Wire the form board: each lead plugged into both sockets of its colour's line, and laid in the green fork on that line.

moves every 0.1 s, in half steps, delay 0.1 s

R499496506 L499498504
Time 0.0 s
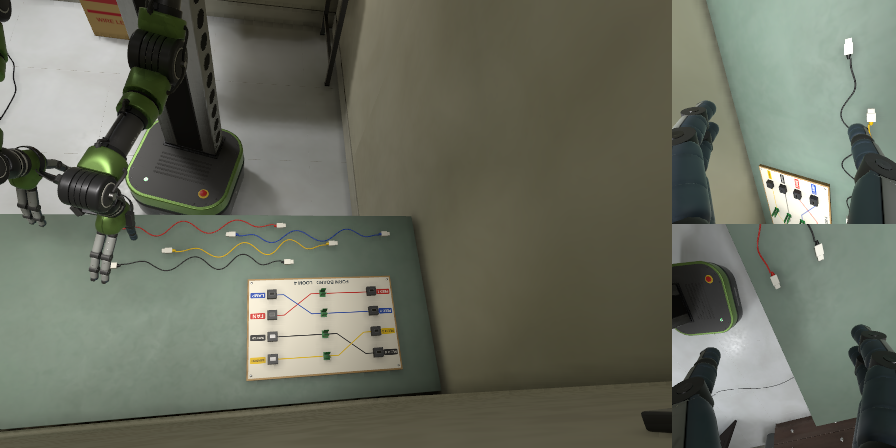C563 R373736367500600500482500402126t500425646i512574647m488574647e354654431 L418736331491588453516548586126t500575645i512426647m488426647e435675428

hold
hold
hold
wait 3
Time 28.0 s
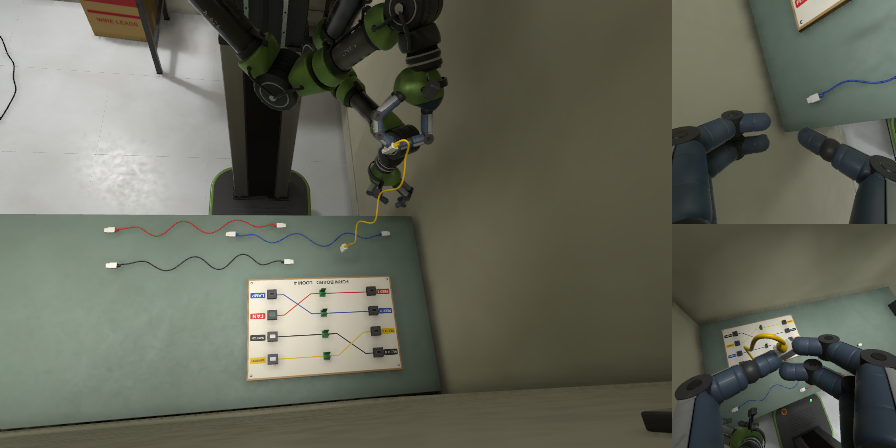C563 R556643360473569433404478517002t500489629i512515631m488502627e503669417 L591747389546583468421555527024t500521630i512480631m488480631e530695473

hold
hold
hold
hold
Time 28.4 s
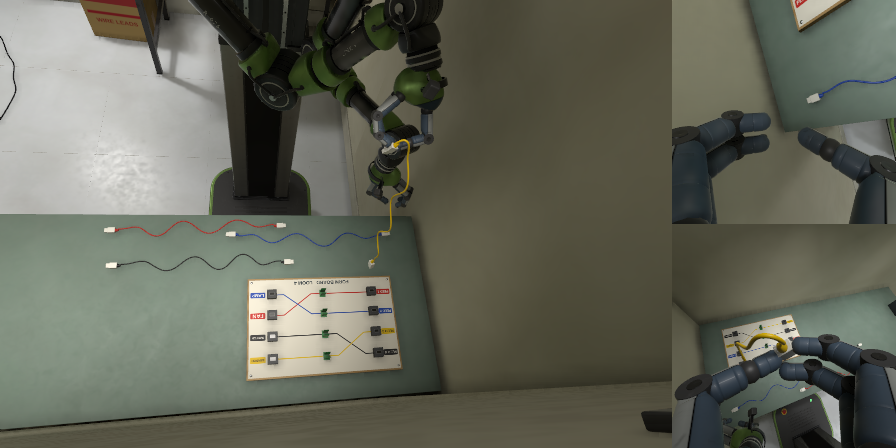C563 R556643360473569433404478517002t500489629i512515631m488502627e503669417 L591747389546583468421555527024t500521630i512480631m488480631e530695473

hold
Rt500505497i500488493
hold
hold
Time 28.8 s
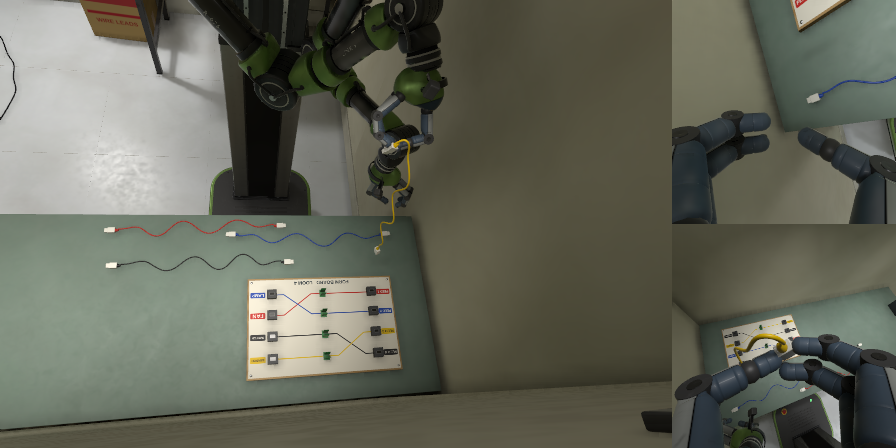C563 R556643360473569433404478517002t500489629i512515631m488502627e503669417 L591747389546583468421555527024t500521630i512480631m488480631e530695473

hold
hold
hold
hold
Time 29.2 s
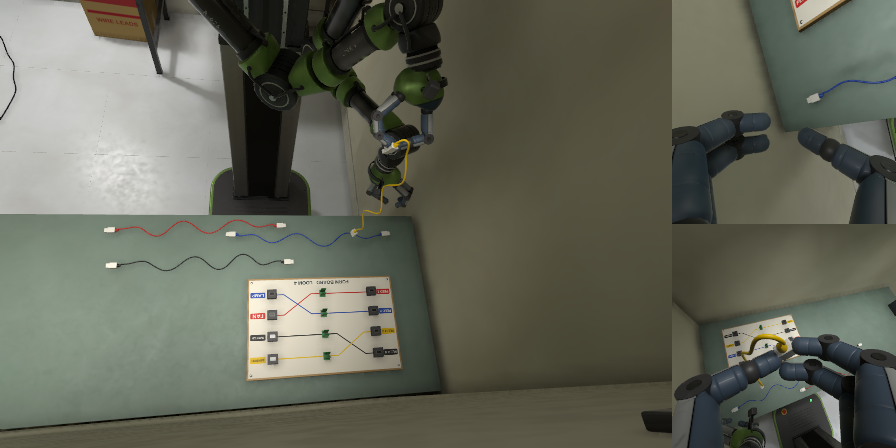C563 R556643360473569433404478517002t500489629i512515631m488502627e503669417 L591747389546583468421555527024t500521630i512480631m488480631e530695473

hold
hold
hold
hold
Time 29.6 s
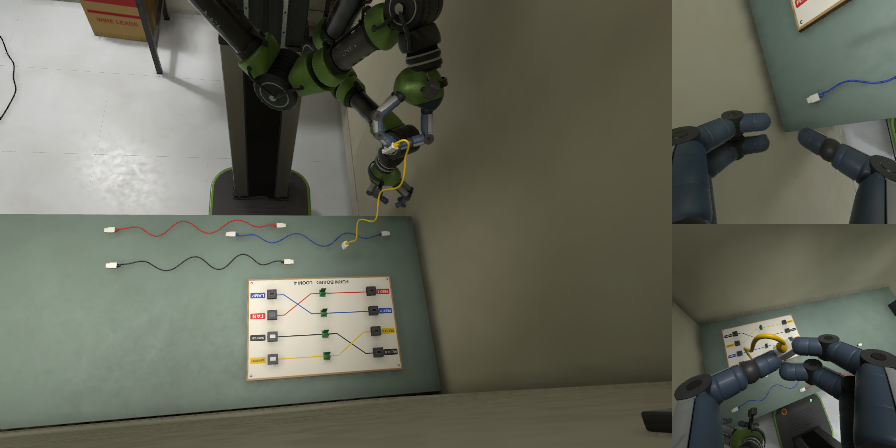C563 R556643360473569433404478517002t500489629i512515631m488502627e503669417 L591747389546583468421555527024t500521630i512480631m488480631e530695473

hold
hold
hold
hold
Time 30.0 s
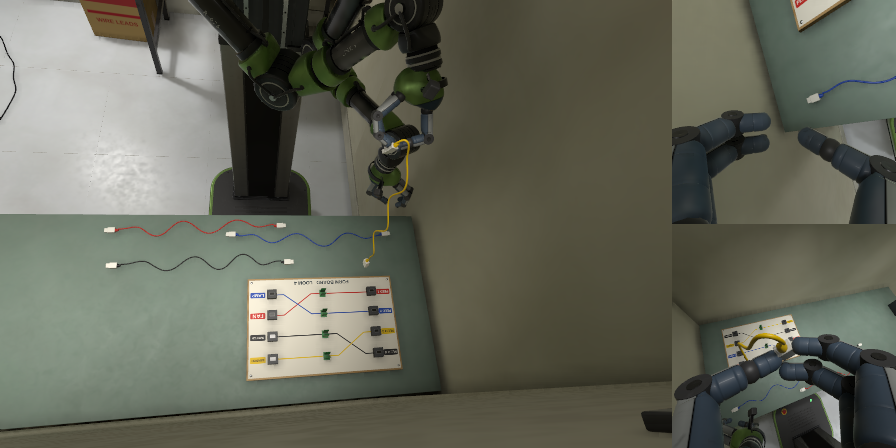C563 R556643360473569433404478517002t500489629i512515631m488502627e503669417 L591747389546583468421555527024t500521630i512480631m488480631e530695473

hold
hold
hold
hold
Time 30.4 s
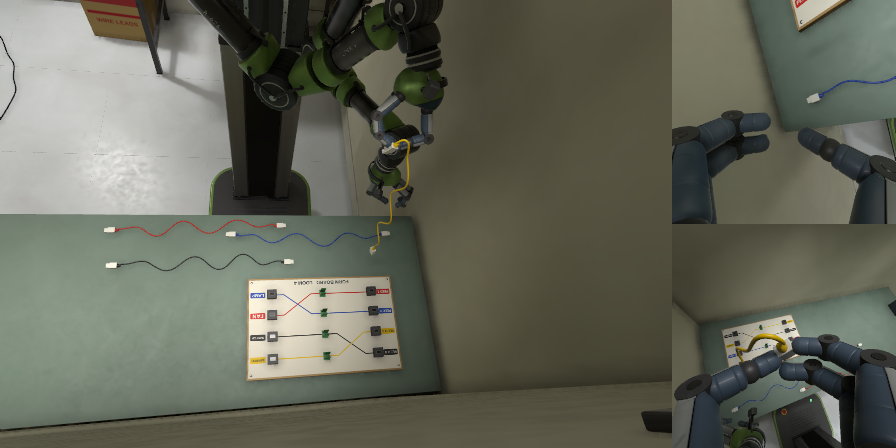C563 R556643360473569433404478517002t500489629i512515631m488502627e503669417 L591747389546583468421555527024t500521630i512480631m488480631e530695473

hold
hold
hold
hold
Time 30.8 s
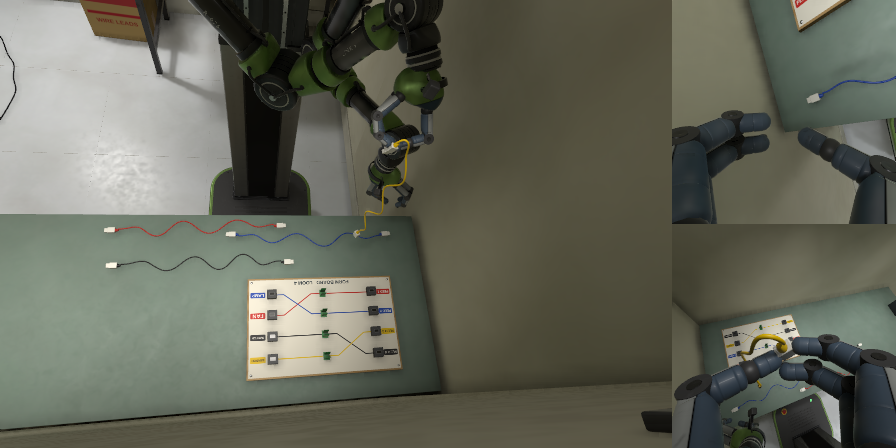C563 R556643360473569433404478517002t500489629i512515631m488502627e503669417 L591747389546583468421555527024t500521630i512480631m488480631e530695473

hold
hold
hold
hold
